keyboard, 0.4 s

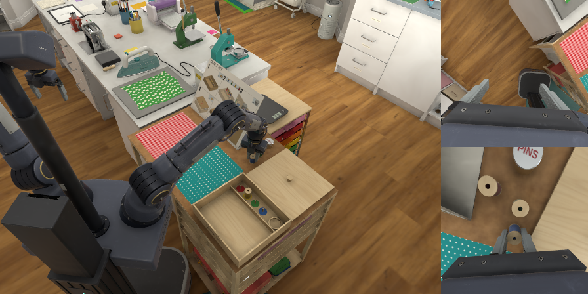R 152 1124 947, 0 100 0, 89 0 -46, 28. L -722 824 1038, 0 100 0, 99 0 -12, 110. Base. Camera 1156, 0 74 67, 100 0 0

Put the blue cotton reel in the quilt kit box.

R> d1 r39 s4 x28
